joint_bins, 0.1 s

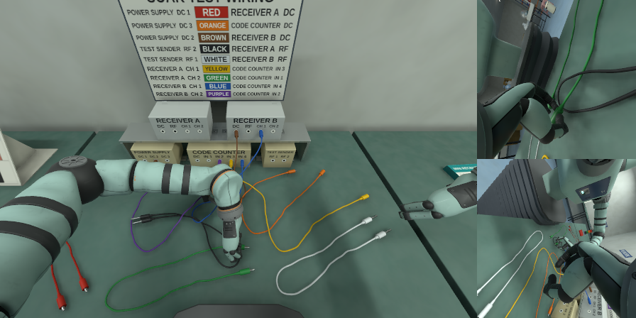R joints 99 121 -102 123 163 -74 -92, 331 -352 200, 32 12 -94, -33 94 1, 9, tips 15 24 90, 15 54 92, 6 37 62. L joints 77 33 -85 99 -89 83 35, 312 -3 16, -3 -34 -94, 99 -10 1, 3, tips 14 -27 90, 15 -48 91, 6 -37 59. Torso joints 228. Base. Head 0 39. Camera 152 -2 552, 68 0 -73, 0 -100 0

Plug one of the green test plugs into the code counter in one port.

128 128 128 128 128 128 128 27 128 128 128 128 128 128 128 128 128 128 128 128 128 128 128 128 0 128 128 128 128 128 128 128 128 128 128 128 128 128 128 128
